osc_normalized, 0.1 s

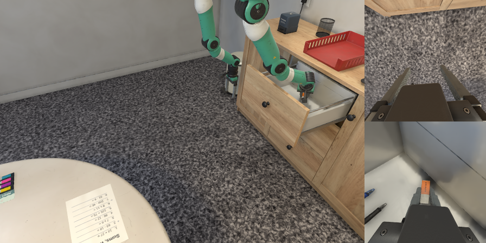R 488 -176 600, 52 33 -78, 64 -76 11, 21. L 230 200 464, 0 0 -100, 0 -100 0, 80. Base. Camera -603 -992 1461, 27 70 -66, 92 -39 -3

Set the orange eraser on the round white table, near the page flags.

[-0.038, 0.002, 0.050, 0.001, -0.029, 0.000, 0.63, 0.000, 0.000, 0.000, 0.000, 0.000, 0.000, -1.00, 0.000, 0.000, 0.000]
